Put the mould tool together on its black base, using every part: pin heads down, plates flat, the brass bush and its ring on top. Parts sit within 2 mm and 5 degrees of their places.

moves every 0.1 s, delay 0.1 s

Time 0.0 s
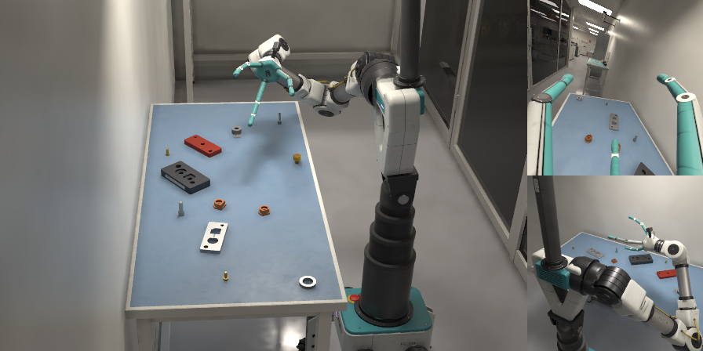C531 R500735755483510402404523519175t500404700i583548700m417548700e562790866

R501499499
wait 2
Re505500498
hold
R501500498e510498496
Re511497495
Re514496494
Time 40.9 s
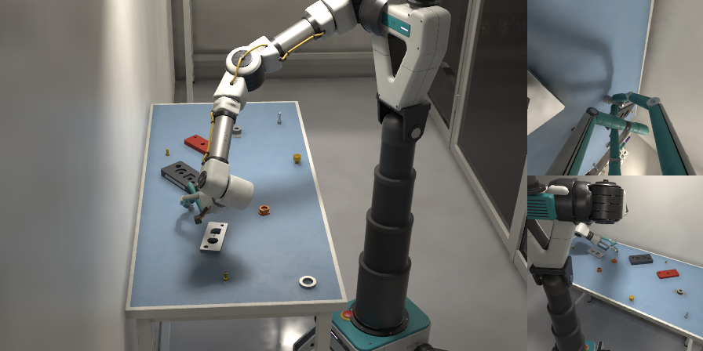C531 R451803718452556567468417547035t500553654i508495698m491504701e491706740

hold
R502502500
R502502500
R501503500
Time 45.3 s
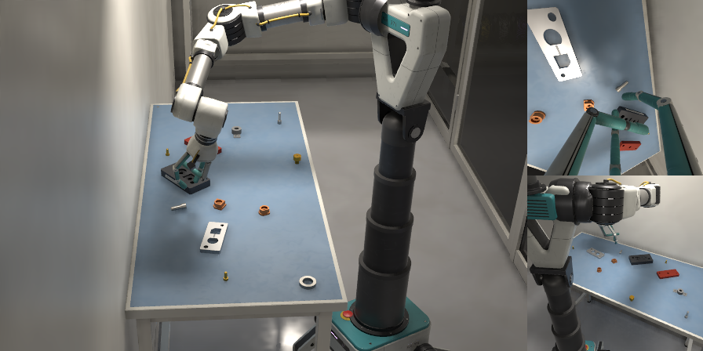C531 R453784714479593530433464565052t500553654i519511700m481511700e477687776

R496504506498479490500
R495505506498479490500
R495505506498479490500
R495506506497479491500
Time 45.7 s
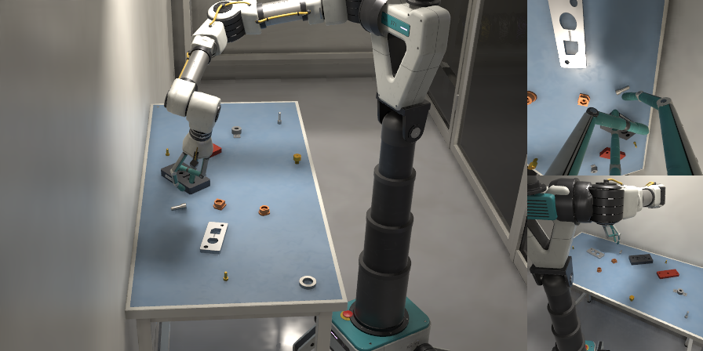C531 R451786715484596523415474547052t500553654i519511700m481511700e477687782

R495506506497479491500
R496507506496478492500
R495507506496478492500
R495507506496478492500
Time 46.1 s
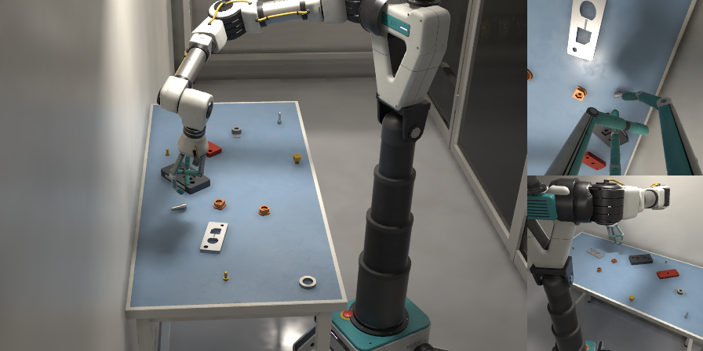C531 R450789717489598516404485524052t500553654i519511700m481511700e478688787

R495507506496478493500
R495508505495478493500
R495509505495478494500
R495509506495478494500
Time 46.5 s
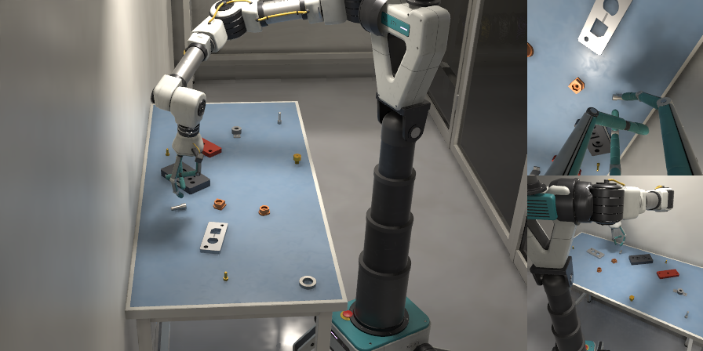C531 R448792718494599508400494500052t500553654i519511700m481511700e479690792

R496510506495478495500
R496511506495479495500
R497515505495483496500
R498517503496488497500
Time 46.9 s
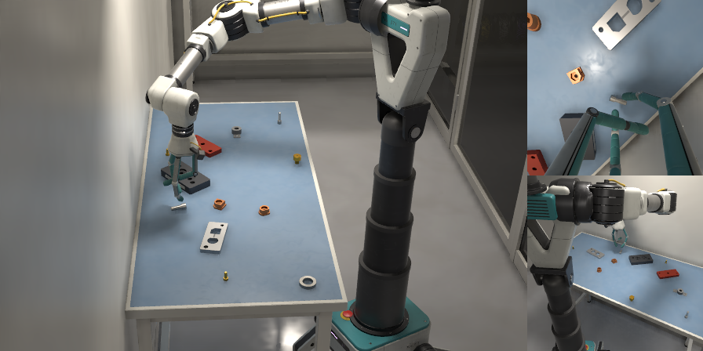C531 R446796720499600502403499476052t500553654i519511700m481511700e480692795

R499513501498493499500
hold
hold
hold
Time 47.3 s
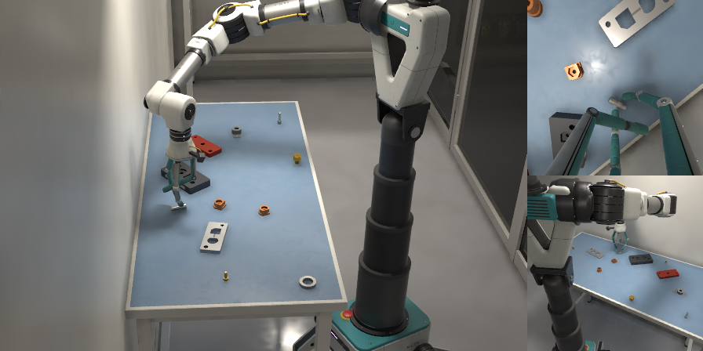C531 R446800720500600500405500470052t500553654i519511700m481511700e481694796

Ri498499500m502499500
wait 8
R499502502
R497505504500501500500
R494509506500502500500
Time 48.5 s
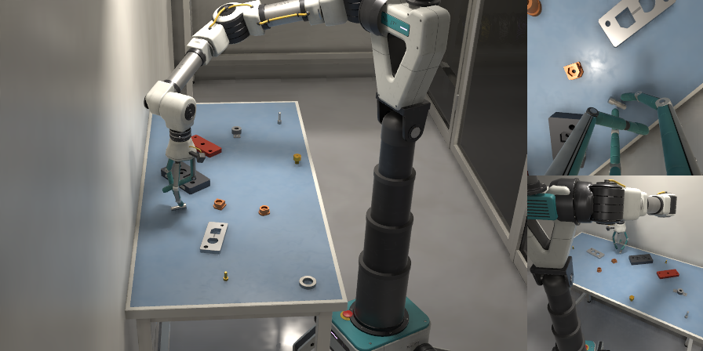C531 R445801721500600500405500470050t500553654i517510700m483510700e481694796

R493510506500502500500
R495512505
R498513503500501500500
R500512501
